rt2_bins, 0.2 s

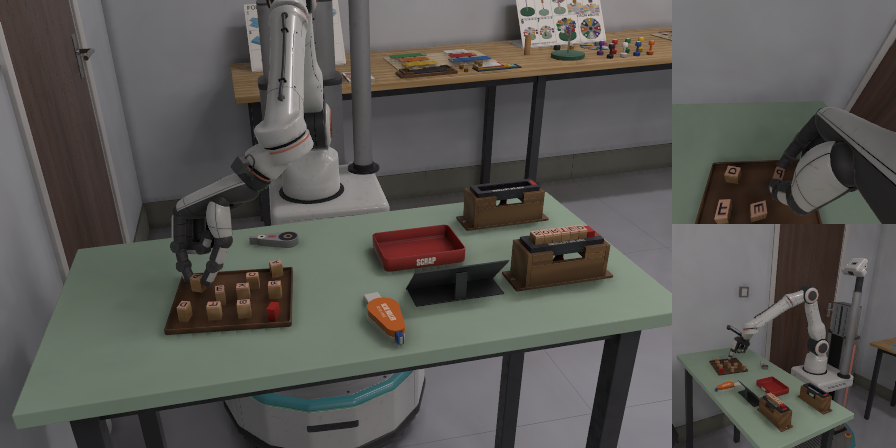R 579 -241 43, 35 -19 -92, -48 -88 0, 5, tips 21 46 176, 22 84 178, 9 62 101, -14 57 90, -30 56 81. Camera 1561 -75 610, -89 8 -45, 11 99 -5

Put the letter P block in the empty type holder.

0 128 128 150 130 128 136 255 128 128 128 128 128 128 128 128 127 128 128 126 128 128 127
